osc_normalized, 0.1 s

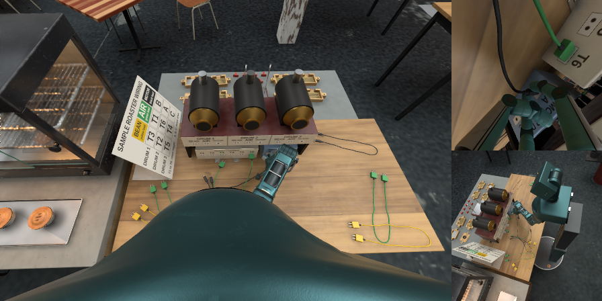R 496 -236 42, 63 -1 -77, 77 -1 64, 21, tips 0 29 107, 12 7 154, -11 6 153. Base. Head -3 60. Camera 96 -3 852, 50 -2 -87, -5 -100 0

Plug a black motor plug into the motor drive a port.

[0.008, -0.003, 0.001, 0.000, 0.000, 0.000, 0.91, 0.000, 0.000, 0.000, 0.000, 0.000, 0.000, 0.000, 0.000, 0.000, 0.000, 0.000, 0.000, 0.000, 0.000]
